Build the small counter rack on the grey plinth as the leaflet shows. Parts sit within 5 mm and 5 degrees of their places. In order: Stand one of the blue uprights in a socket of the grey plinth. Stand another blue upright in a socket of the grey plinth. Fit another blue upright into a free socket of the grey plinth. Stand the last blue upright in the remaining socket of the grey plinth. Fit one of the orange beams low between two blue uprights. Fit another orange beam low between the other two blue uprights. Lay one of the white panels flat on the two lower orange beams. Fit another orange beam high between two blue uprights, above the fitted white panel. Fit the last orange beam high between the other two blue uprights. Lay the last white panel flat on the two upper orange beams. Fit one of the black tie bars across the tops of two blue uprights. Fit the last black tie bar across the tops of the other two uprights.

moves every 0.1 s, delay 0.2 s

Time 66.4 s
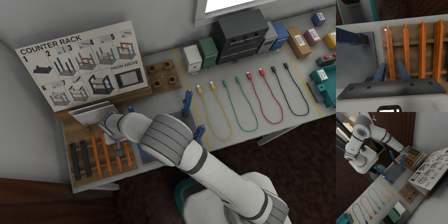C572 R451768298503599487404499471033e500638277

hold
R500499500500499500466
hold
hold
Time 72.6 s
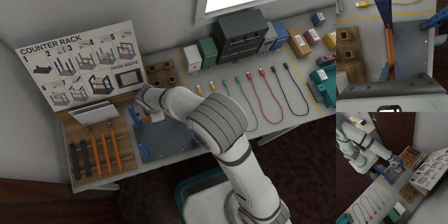C572 R490748327512599505529502404013e525619282

R500505500
R500505500
R500505500
R500505500
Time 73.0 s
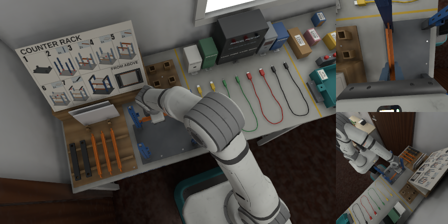C572 R490751327512599505529502404013e524620283

R500504500
hold
hold
hold
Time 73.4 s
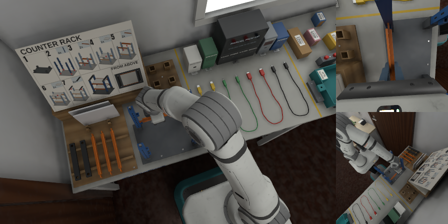C572 R490752327512599505529502404013e523622283

R500500500500500500521
hold
hold
hold
hold
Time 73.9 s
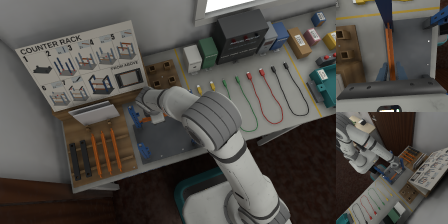C572 R490753327512599506529502404029e523622283

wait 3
R500496500
R500490500
R500481499
R499474497500501500500
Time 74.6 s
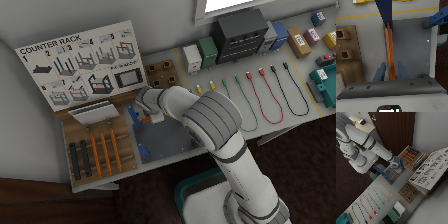C572 R490751327512599505529502404034e523621283

R499467492500505500500
R499463488500509499500
R500461482499513499500
R499462477499515499500
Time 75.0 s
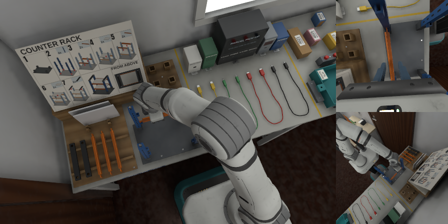C572 R489740325512599505525502403034e528616278

R498464475499517499500
R496466474499518499500
R491472475499518499500
R483479477499519499500
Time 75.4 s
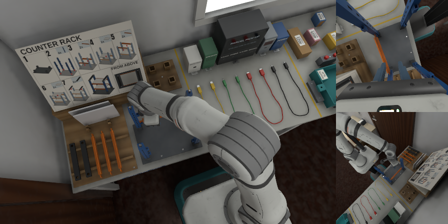C572 R489724315514599501502500400034e534608268

R473489480498519499500
R465496482498518499500
R461502483499518499500
R459504483499518499500
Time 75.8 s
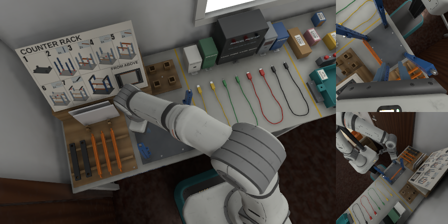C572 R480716305515599495474499403034e535606263

R458504483499518499500
R458505484499518499500
R462509485499518499500
R468515487499518499500
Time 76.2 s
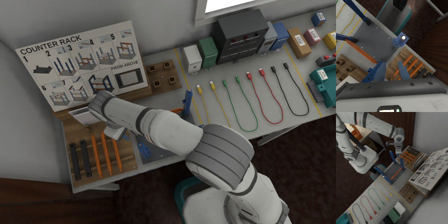C572 R463717298515598489449498414034e524611264

R475524490499518500500
R481532493499518500500
R486538495499518499500
R489542496499519499500
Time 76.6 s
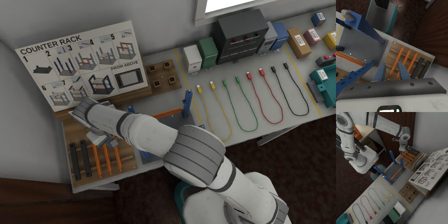C572 R450725292512598484428498430034e514619265

R490544497500519500500
R491543497500518500500
R492538497499516499500
R493532498499513499500
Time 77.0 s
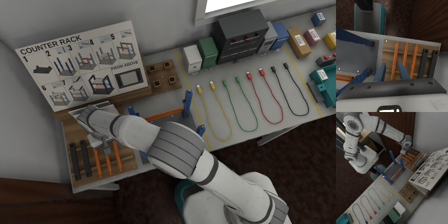C572 R445743291509598480412498453034e505628269

R495523499500509500500
R498514499500506500500
R499506499
hold
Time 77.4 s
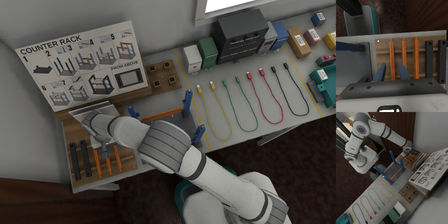C572 R442756290506597477405499469034e499636273

hold
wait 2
R500505500
R500512500
R500521500
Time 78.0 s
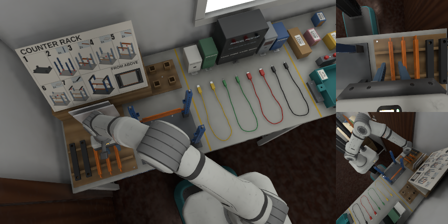C572 R442757290506597477404499470034e499637273

R501526500
R501523500
R500516500
R500508500
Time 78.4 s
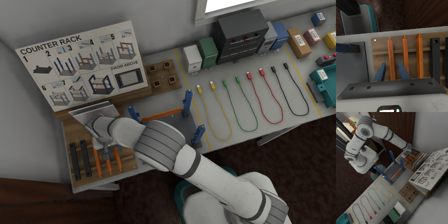C572 R442765290506597477405499470034e496641274

hold
hold
R500499500501501501466
hold
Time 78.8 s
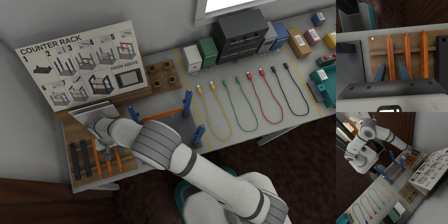C572 R442769290506597477404499470034e494644275

R501499500500500500500
R500500500
R500500500
hold
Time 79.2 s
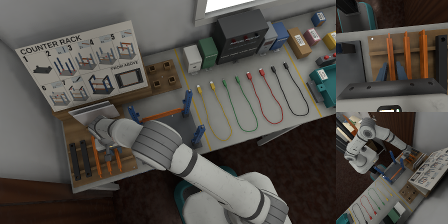C572 R442769290505597478404499471020e495644275

hold
hold
R500496500
R500490500
R501479500
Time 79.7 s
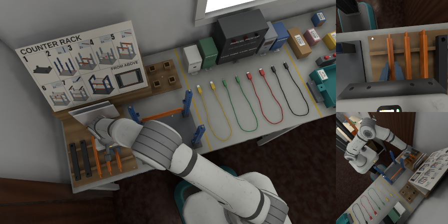C572 R442769290506597478404499471013e494644275

R502469501
R504459503
R507453505
R511450507
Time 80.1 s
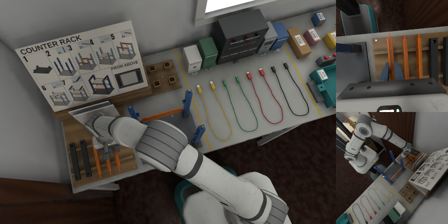C572 R443759290505597478404499471013e498639274

R514449509
R515448510
R515448510
R515449509500503500500
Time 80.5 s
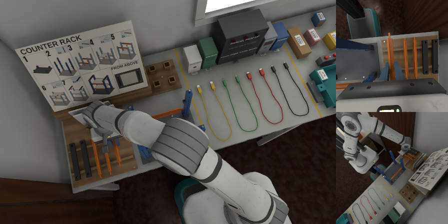C572 R448738294505597478404498471013e507626271

R514449510500507500500
R514448510500511500500
R515449510500515500500
R518453507499517500500
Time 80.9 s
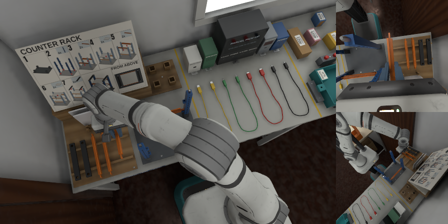C572 R454715298503597477403498478013e519616268

R524459505499518499500
R533469502500519499500
R541479498500519500500
R547486495500519500500
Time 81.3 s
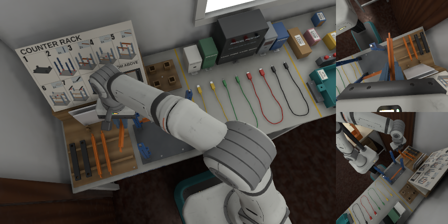C572 R463697301498597476400498503013e532608264

R550492494500518499500
R547502495500518499500
R542512497500519500500
R535525501500519500500
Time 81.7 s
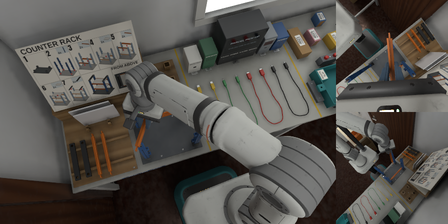C572 R483692299491597478405498531013e549600255

R530536505500518499500
R526543507500518499500
R523546506500519500500
R517547502500519500500
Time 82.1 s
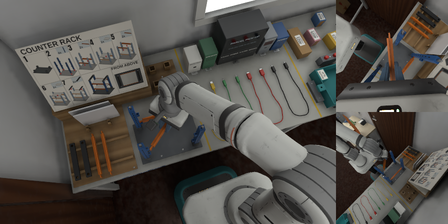C572 R498704300485597481417499556013e556598251

R510548498500518500500
R501550494500518500500
R495550491500518500500
R492545489500517500500
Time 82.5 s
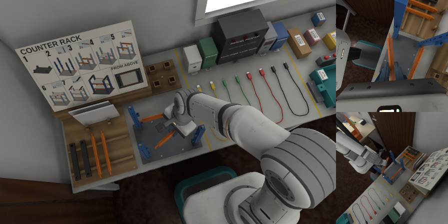C572 R504725301480597485436499577013e554600258

R492538490500515500500
R495527493501511500500
R498517496501506500500
R500507497500503500500
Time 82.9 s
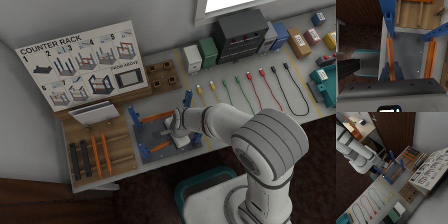C572 R501744297478597490456499590013e544605268

hold
R500499500
hold
R500500500
R498500499
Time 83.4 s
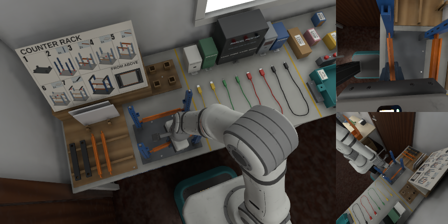C572 R500746296477597491460499591013e541607270

R496500498500501500500
R495500497500502500500
R497501496500503500500
R499501496500505500500
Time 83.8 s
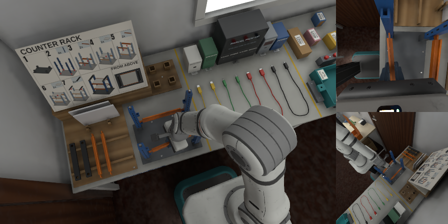C572 R499747296477597491460499592013e540607270

R501500496500506500500
R501500496500505500500
R501501497500504500500
R501501498500503500500
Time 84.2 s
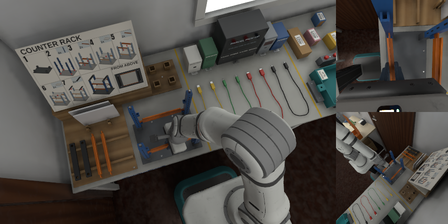C572 R499747294477597493467499594013e540607269

R501502499
R501503500
R501504500
R500504500
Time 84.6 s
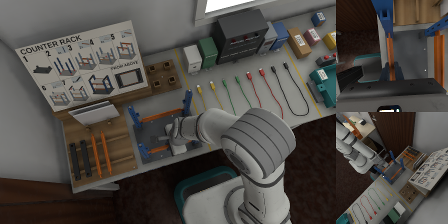C572 R499748293476597494470499595013e539607269

R500505500
R500505500
R500505500
R500505500
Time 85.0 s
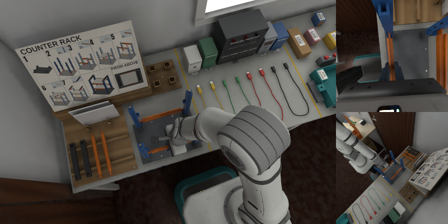C572 R499750293476597494470499595013e538608271

R500505500
R500503500
R500501500
hold
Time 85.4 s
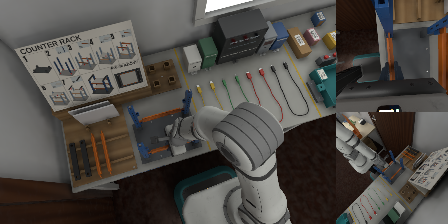C572 R499752293477597494470499595013e537609273

hold
R500500500
hold
hold
hold
R500500500500500500521
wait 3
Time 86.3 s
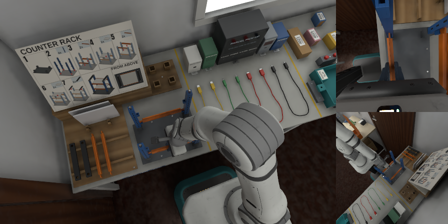C572 R500752293477597494470499595013e536609273

hold
hold
hold
hold
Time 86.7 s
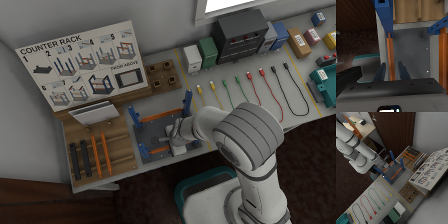C572 R500752293477597494470499595034e536609273

R500496500
R499490500
R498482501500500501500
R496476505
R492475514499500502500
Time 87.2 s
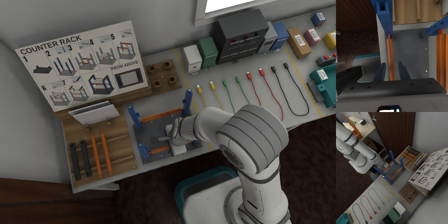C572 R499749293476597494470499595034e538608271

R486478523498500504479
R477484533498500506500
R471489540498500508500
R468492544497500509500
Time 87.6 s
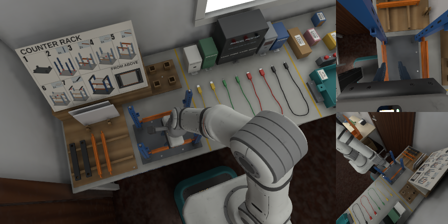C572 R494739301472596492470499596034e543605267

R466492544497500509500
R466492544498500510500
R465492543498500510500
R464493541498500509500
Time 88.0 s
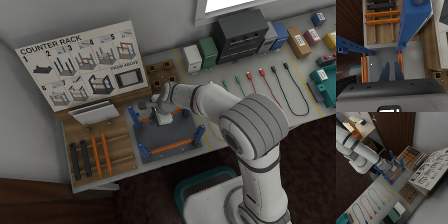C572 R480736319460591488470500595013e540610277

R461495537497500509500
R457497527497500510500
R455499517498500510500
R456499504498500508500
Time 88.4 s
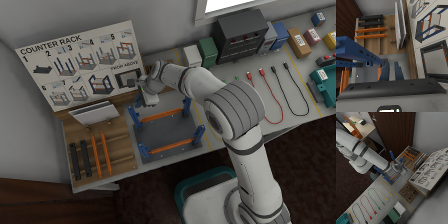C572 R464733335449584484470500595013e534619288

R460499494498500507500
R471499491499500505500
R483499493500500503500
R492499496
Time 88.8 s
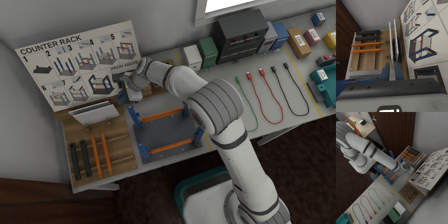C572 R446733336440577481469500595013e526627293

hold
hold
hold
R498502500
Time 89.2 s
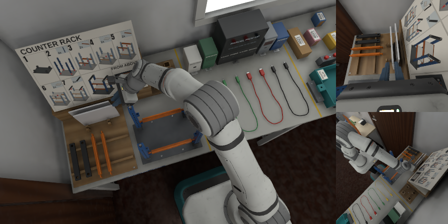C572 R443733335438577481469499595013e524627292

R495506499500501500500
R490512497
R486517496
R483520496
R484519495
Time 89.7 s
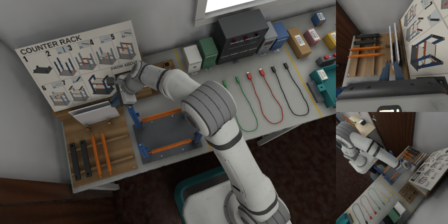C572 R441735334438576482470499596013e522629293

R488514496
R493509497
R497504499
hold
